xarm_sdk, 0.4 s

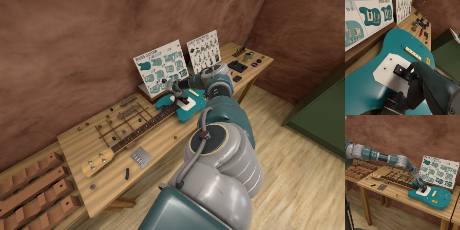R 403 -643 66, 6 9 -99, -28 -95 -10, 30, tips 15 16 107, 16 77 108, 6 44 64, -10 42 57, -22 41 52. Base. Head -57 53. Camera 93 -70 768, 33 -51 -80, -84 -54 0
arm.set_servo_cartesian([403.4, -642.9, 66.4, -174.1, -2.0, -16.5])
arm.set_gripper_position(262)
arm.move_thumb(14.7, 16.1, 107.1)
arm.move_index(16.2, 77.2, 107.7)
arm.move_middle(6.3, 44.3, 64.2)
arm.move_ring(-10.2, 42.1, 57.0)
arm.move_little(-22.4, 41.5, 51.7)
base.move(0.0, 0.0, 0.0)
head.move(-57.2, 52.8)

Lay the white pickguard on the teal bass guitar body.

arm.set_servo_cartesian([403.7, -642.3, 78.4, -174.1, -2.0, -16.5])
arm.set_gripper_position(286)
arm.move_thumb(15.0, 14.6, 107.0)
arm.move_index(15.4, 80.3, 107.8)
arm.move_middle(6.3, 43.9, 65.1)
arm.move_ring(-10.3, 41.7, 58.1)
arm.move_little(-21.5, 40.5, 53.1)
base.move(0.2, 0.0, 0.0)
head.move(-57.1, 52.7)
